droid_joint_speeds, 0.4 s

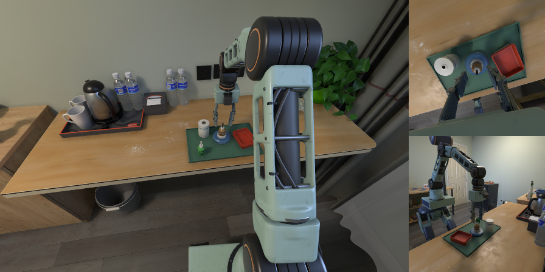R joints 2 38 4 82 -2 60 2, 599 4 120, 0 0 -100, 0 -100 0, 56. Torso joints 262. Camera 0 130 649, 69 -4 -72, -6 -100 0

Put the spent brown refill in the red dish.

[-0.01, 0.14, -0.01, 0.08, -0.01, -0.22, 0.01, 0.59, 0.000]
